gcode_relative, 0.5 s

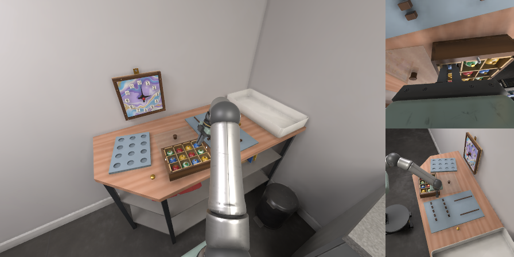R 581 -240 65, -1 46 -89, -99 9 6, 9. Camera 8 109 704, 69 -37 -62, -47 -88 0

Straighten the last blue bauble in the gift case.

G91 G1 X-0.6 Y9.2 Z6.2 A-17.2 B0.6 C-0.1 S7.4
